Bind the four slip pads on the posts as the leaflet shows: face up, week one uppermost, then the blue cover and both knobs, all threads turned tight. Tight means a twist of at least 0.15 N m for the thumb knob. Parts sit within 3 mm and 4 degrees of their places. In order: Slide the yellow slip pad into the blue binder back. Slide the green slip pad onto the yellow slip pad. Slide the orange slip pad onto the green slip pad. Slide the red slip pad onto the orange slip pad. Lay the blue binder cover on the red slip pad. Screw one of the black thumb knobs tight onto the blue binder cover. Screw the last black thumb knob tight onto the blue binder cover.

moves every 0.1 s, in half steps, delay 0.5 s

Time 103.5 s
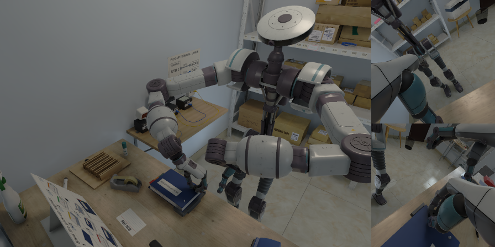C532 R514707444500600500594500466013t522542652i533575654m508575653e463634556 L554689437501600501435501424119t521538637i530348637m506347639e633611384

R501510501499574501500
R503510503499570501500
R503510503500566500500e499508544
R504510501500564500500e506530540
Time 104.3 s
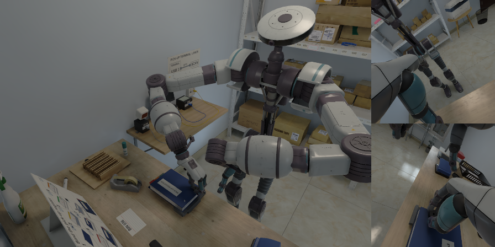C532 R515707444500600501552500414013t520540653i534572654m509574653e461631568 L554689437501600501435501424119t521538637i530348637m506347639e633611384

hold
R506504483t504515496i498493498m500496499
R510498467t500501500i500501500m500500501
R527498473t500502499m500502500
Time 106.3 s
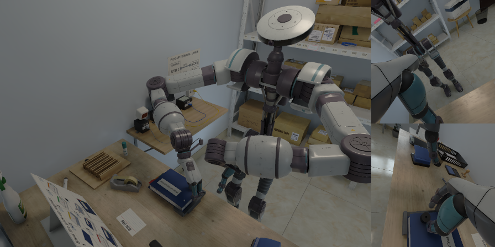C532 R514707438500600501531501405037t515528653i534585655m509586654e462635567 L554689437501600501435501424119t521538637i530348637m506347639e633611384

R445500508t499500500
R432502489t498499500e496480507
R435504481m499493498
R469504461i499495499m500495499
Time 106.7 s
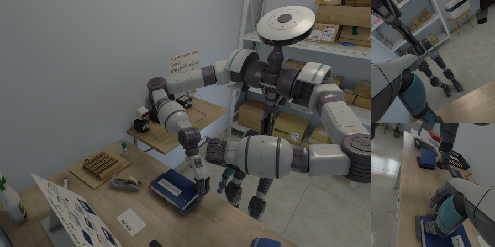C532 R520707447499600500531500405034t523531653i534585655m509586654e462636573 L554689437500600501435501424119t521538637i530348637m506347639e634611384

R512504445i499492499m500499500
R541500459i500497500
R549498487i500500501
R554498508i500501500
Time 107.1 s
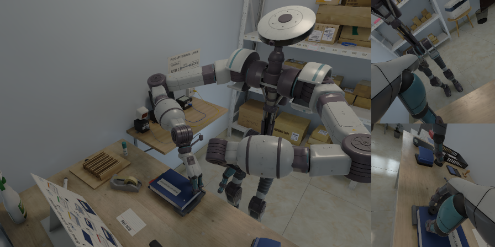C532 R508707445500600500531500405036t522531653i534589655m509585654e461633576 L554689437500600501435501424119t521538637i530348637m506347639e634611384

R554500519e500506500
R536500544t510509500e497498531
R505500561t507511500e498492559
R469500543t502503500e498486554
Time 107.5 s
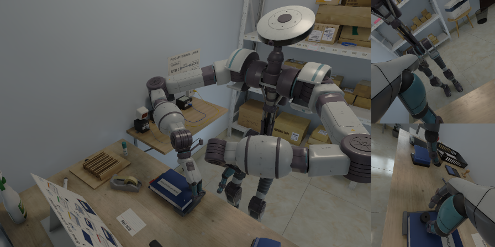C532 R514707438500600501531501405037t516527653i534585655m509585654e462635567 L554689437501600501435501424119t521538637i530348637m506347639e633611384

R446502509t499499500
R432502489
R435504481m499493498
R469504461m500495499
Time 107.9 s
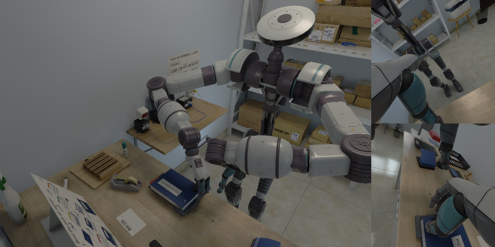C532 R520707447499600500531500405033t523532653i534585654m509585654e462635573 L554689437500600501435501424119t521538637i530348637m506347639e634611384

R509504445i498492499m500499500
R541500459i499497499m500501500
R551498488i500499500e501504476
R554498508i500501500m500501500e501502493
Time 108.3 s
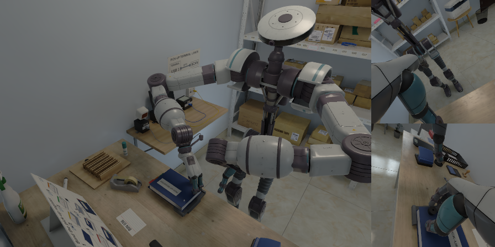C532 R508707445500600500531500405036t522531653i535589655m509585654e461633576 L554689437500600501435501424119t521538637i530348637m506347639e634611384

R552498518t505504500e501506501
R534500542t509509499e500504531
R505500561t507511499e498496559
R469500543t502503500e496488552
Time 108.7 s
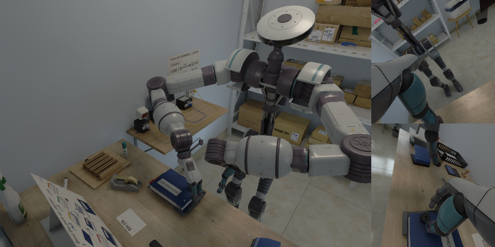C532 R515707439500600500531501405039t514525653i533584654m509585654e462635567 L554689437501600501435501424119t521538637i530348637m506347639e633611384

R446502509t499500500e496486524
R432502489t498498500e497486509
R435504481m499492498e497488500
R469502461m500495499
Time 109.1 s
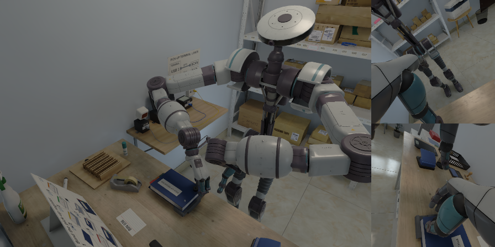C532 R520707447499600500531500405034t523531653i533585654m509585654e462635573 L554689437500600501435501424119t521538637i530348637m506347639e634611384

R509504445i499493499m500499500
R541498459
R551498488
R554500508i500501500
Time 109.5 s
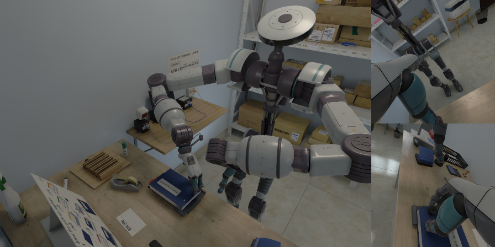C532 R508707445500600500531500405036t522531653i534589655m509585654e461632576 L554689437500600501435501424119t521538637i530348637m506347639e634611384

R551500519t506504500
R534500542t510509500
R505498561t507511499m500501500e498488559
R469500543t501503500e496482552
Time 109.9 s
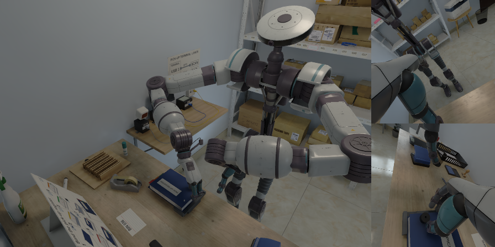C532 R515707439500600500531501405039t514525653i533585654m509585654e462634567 L554689437501600501435501424119t521538637i530348637m506347639e633611384

R445500508t499500500e496484524
R433504488t498498500e496488507
R435504481m499492498e497488500
R469502461i499495500m500495499e500498469
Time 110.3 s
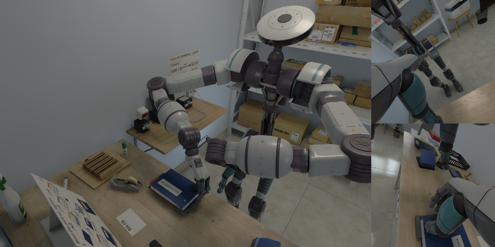C532 R520707447499600500531500405034t523531653i533586654m509585654e462635573 L554689437500600501435501424119t521538637i530348637m506347639e634611384

R507502445i499492499m500499500e501508442
R521500456i500497500
Ri500501500
Ri500501500
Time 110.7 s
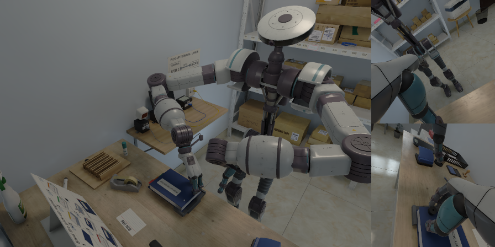C532 R508707445500600500531500405036t522531653i534589655m509585654e461632576 L554689437500600501435501424119t521538637i530348637m506347639e634611384

hold
hold
hold
R521500501
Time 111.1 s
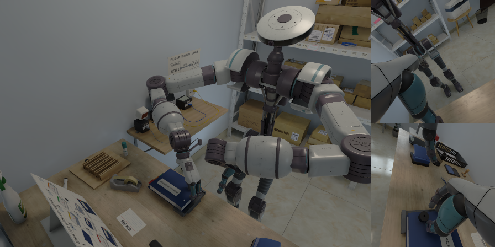C532 R511707438500600501531501405034t521531653i534584655m509585654e461633567 L554689437500600501435501424119t521538637i530348637m506347639e633611384

R542500505
R554500511
R552500518t506503500
R536500541t509509500
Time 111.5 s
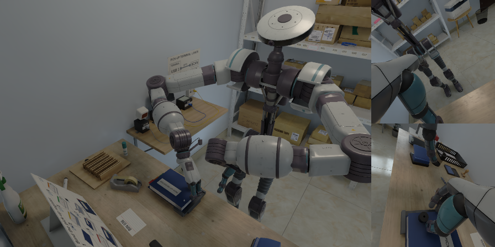C532 R511707438500600500531500405034t521531653i534585654m509585654e462633567 L554689437501600501435501424119t521538637i530348637m506347639e633611384

R506500559t507510500
R469500543t501503500e496482552
R444502509t499500500
R431502488t498498500
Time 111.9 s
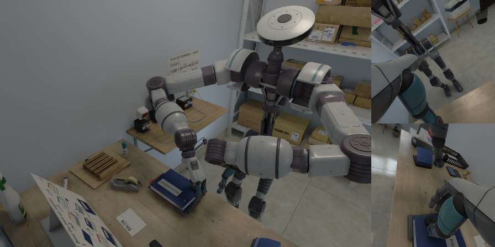C532 R519707441500600500531500405041t518523653i534585654m509585654e462635567 L554689437501600501435501424119t521538637i530348637m506347639e633611384

R435504481
R469502461m500495499
R509502445i498492499m500499500
R541500459i499497500e502508449
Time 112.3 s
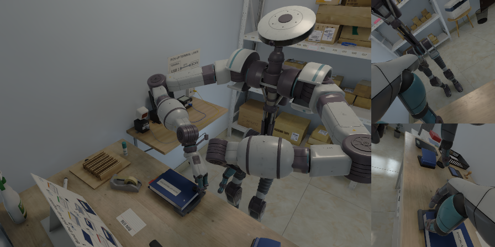C532 R516706448500600499532499405036t523532653i534585654m510592656e461633576 L554689437500600501435501424119t521538637i530348637m506347639e634611384

R551500488i500499500m500501500e503504475
R554498508t501501500i501501500
R552500518t505504500
R534500542t510509500i500501500
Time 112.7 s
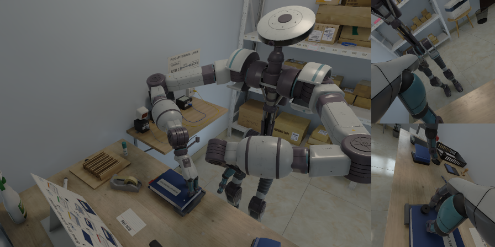C532 R509707440500600500531500405034t522531653i534585654m509584654e461633570 L554689437501600501435501424119t521538637i530348637m506347639e633611384

R505498561t507511499
R469498543t502503499
R446500509t499500500
R432502486t498498500e494482506
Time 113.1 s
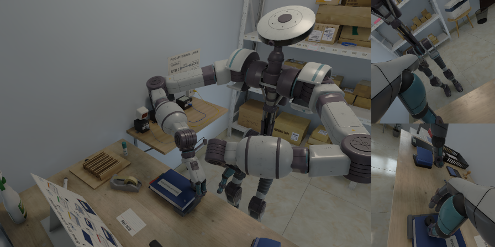C532 R520707442500600500532500405038t519526654i534585654m509585654e462635567 L554689437501600501435501424119t521538637i530348637m506347639e633611384

R433504479m499492498e497484497
R469504461m499494499e500498469
R511502446i499493499m500499500e501508442
R542502460
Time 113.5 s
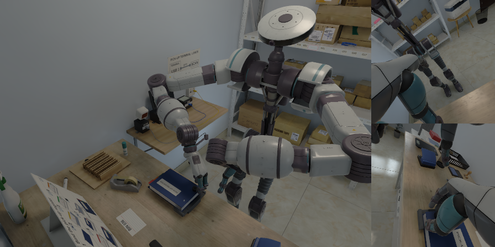C532 R514706448500600500532500405037t523532653i534586655m510592656e462633576 L554689437500600501435501424119t521538637i530348637m506347639e634611384

R549498487i500499500
R552496507m500501500
R552498518i500501500
R536500544t510509500
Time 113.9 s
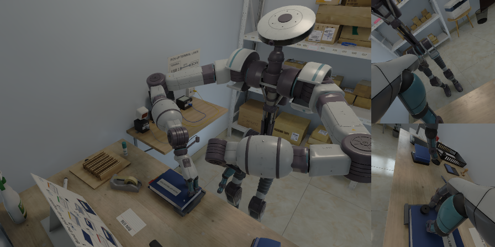C532 R510707440500600500531500405033t522531653i534586654m509584654e461632570 L554689437501600501435501424119t521538637i530348637m506347639e633611384

R505498561t507511499
R468500541t502503500
R445500508t499500500e496480524
R433502488t498498500e497480506
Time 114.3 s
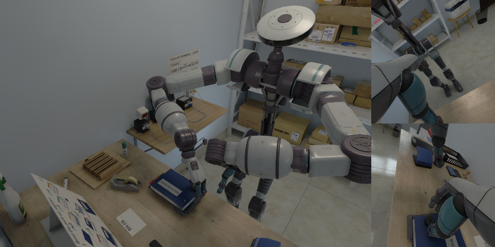C532 R519707441500600500531500405042t517523653i534585654m509585654e462634567 L553689437501600501435501424119t521538637i530348637m506347639e633611384

R435504481m499492498e497486500
R469504461m499495499e500500469
R511504446i498493499m500499500e501510442
R541498459i499497500m500501501e502510449
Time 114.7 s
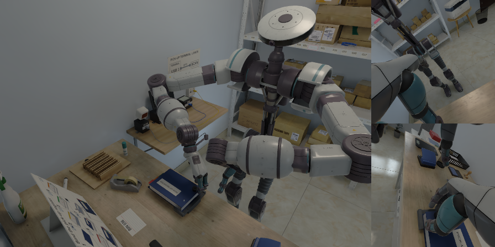C532 R516707448500600499532500405036t523532653i534585654m510592656e461633575 L554689437500600501435501424119t521538637i530348637m506347639e634611384

R551500488i500499500e503510477
R554500508m500501500e501510493
R552500518t506504500
R536500544t510509500i500501500
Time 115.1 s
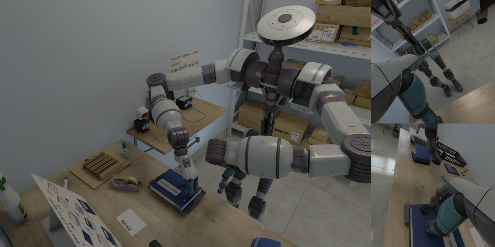C532 R510707440500600500531500405034t521531653i534586654m509584654e461632570 L554689437501600501435501424119t521538637i530348637m506347639e633611384

R505500561t508511500
R469500543t502503500
R446502509t499500500
R431502488t498498500
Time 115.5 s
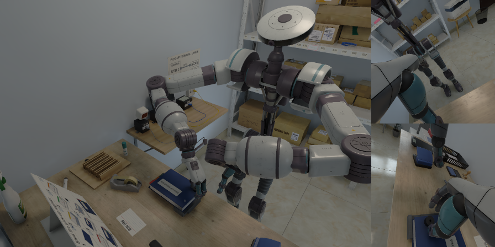C532 R519707441500600500531500405042t517523653i533585654m509585654e462634567 L554690437501600501435501424119t521538637i530348637m506347639e633611384

R433504479m499492498e496484499
R469502461t499499500i499496500e498492467
R511502446i499492499m500499500e502506441
R541498459i500497500e504512450
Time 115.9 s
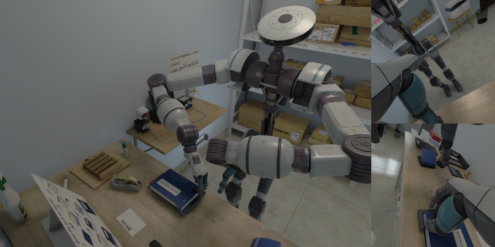C532 R516707448500600499532500405036t523532653i533585654m510592656e461633575 L554689437500600501435501424119t521538637i530348637m506347639e634611384

R551500488e503510477
R554500508i500501500
R551500519t506504500
R536500544t511508500
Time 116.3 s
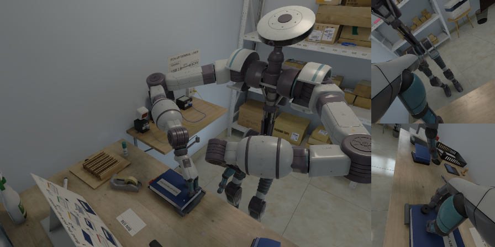C532 R511707439500600500531500405034t522531653i534585655m509585654e461632569 L554689437501600501435501424119t521538637i530348637m506347639e633611384

R505500561t509511499
R468500541t502503500
R445500508t498500500
R433502488e496482507
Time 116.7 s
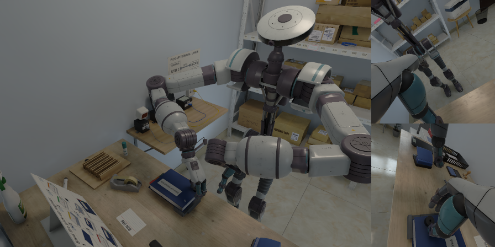C532 R520707442500600500532500405039t519526654i534585655m509585654e462634567 L554689437501600501435501424119t521538637i530348637m506347639e633611384

R433504479t498499500m499492498e496484499
R469502461e498496467
R504502445i498491499m500499500e501506442
R518500456i499497499m500501500
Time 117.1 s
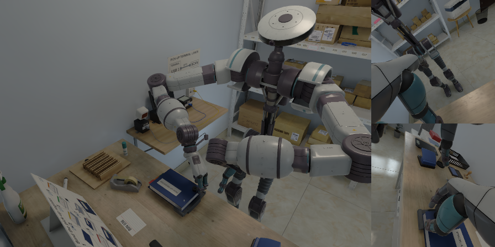C532 R516707448500600500532500405036t523532653i534585655m510592656e461632575 L554689437500600501435501424119t521538637i530348637m506347639e634611384

R510498482
R503498497i500501500m500501500
hold
R503502503
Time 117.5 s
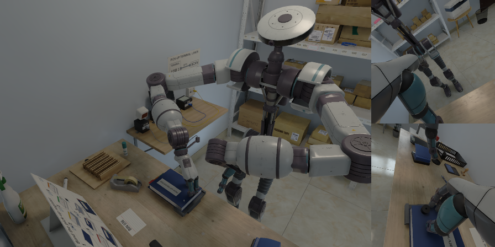C532 R510707439500600500531500405033t521531653i534585655m509584654e461631569 L554689437501600501435501424119t521538637i530348637m506347639e633611384

R520502503
R540500505
R552500509t502500500
R552500518t507501500
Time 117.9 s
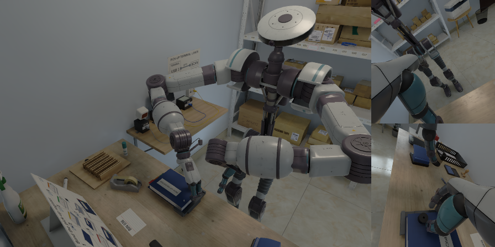C532 R511707438500600500531500405034t521531653i533585654m509585654e461632567 L554689437500600501435501424119t521538637i530348637m506347639e633611384

R539500546t514503501
R516502566t519508501
R474500544t507505500
R445500508t499501500e496480524
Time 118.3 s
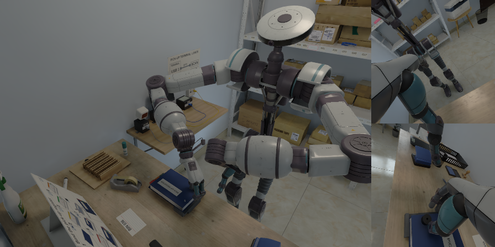C532 R516707439499600500531500405037t510528652i533585654m509585654e462633566 L553689437501600501435501424119t521538637i530348637m506347639e633611384

R431504485
R431508482t497499500m498491498
R480508480m499491498
R530506481i498491499m500497500
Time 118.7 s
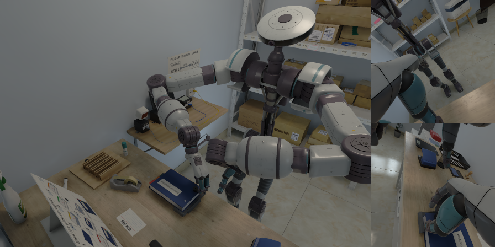C532 R518707449500600500532500405036t525532653i533585654m510591656e461633575 L554689437500600501435501424119t521538637i530348637m506347639e634611384

R541502487i499494499m500501500
Ri500498500
Ri500501500
hold
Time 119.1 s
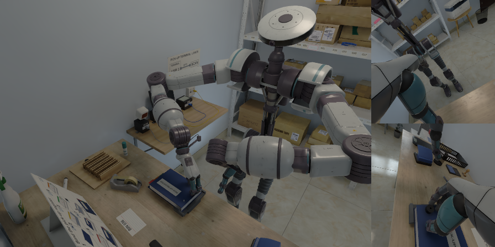C532 R509708445500600500532500405035t522531653i534589655m509584654e461631574 L554689437500600501435501424119t521538637i530348637m506347639e634611384

hold
hold
R500498500500474500500t500501500m500501500e494472489
R499496501500450500500t500505499i500498500m500499500
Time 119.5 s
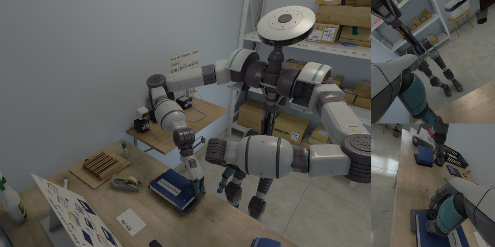C532 R515708443500600500531500405034t521531653i534584654m509585654e461633571 L554689437500600501435501424119t521538637i530348637m506347639e633611384

R496492499499440499500t501510498i499495499m500496499
R497496500500434497500t501515496i499493498m500493498
R497498497501430499500t500497501i500500501m500500501e510534462
R499498496501428499500i501502501m500502501e515552453
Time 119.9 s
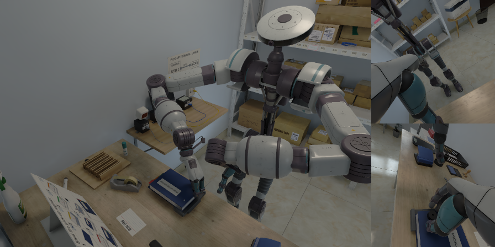C532 R515708444500600500538500407034t521531653i534585654m509585654e461631570 L554689437501600501435501424119t521538637i530348637m506347639e633611384

R501500499501418499500t499492502i501504501m500499501
R500500497501414499500m500493500
R500498494501444499500m500490500
R501500496503482500500t501512498i499494499m500498499
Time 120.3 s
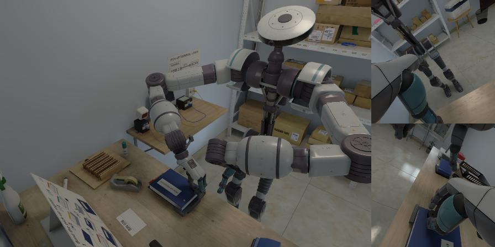C532 R514707444499600499576500435020t522540651i533580654m509581653e461631564 L554689437501600501435501424119t521538637i530348637m506347639e633611384

R500500500501514501500t502524494i498488497m499496497
R500498503501534501500t503531490i498484496m499492495e493490530
R501498504500556500500i499487496m499491496
R500498503500574500500i499486496m500490496e485470564
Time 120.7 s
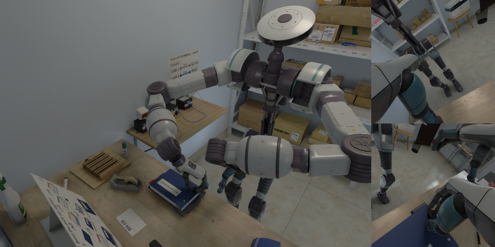C532 R514707443501600499599499483026t521533653i534584655m509575654e465638552 L554689437500600501435501424119t521538637i530348637m506347639e633611384

R500500503500580500500t506524491i498486496m500489496
R501500501497576500500i497486496m500489496
R504500501497570500500t510523492i497485496e498498548
R504500501499568499500e506534545
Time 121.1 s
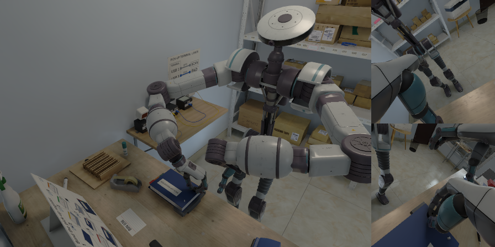C532 R514707443500600500589500454014t518543652i534578654m508576653e463636557 L554689437500600501435501424119t521538637i530348637m506347639e633611384

R504502501499570499500t513524491e519574544
R503504503499572501500e524586535
R501504501499564501500t515522492i496488495e523570520
R500508500499546501500t506514495i497492497m500492496e518552510
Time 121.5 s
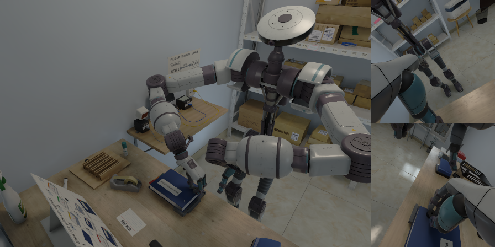C532 R514707444500600501553501415010t515545651i535576654m508574653e461632568 L554689437500600501435501424119t521538637i530348637m506347639e634611384

R500510500499526501500t506512496i498495498m500494497
Rt505501500i499503501m500500499
R499510501501498501500t505487503i500510502m500507501
R499510501501490501500t504481504i501513503m500510502
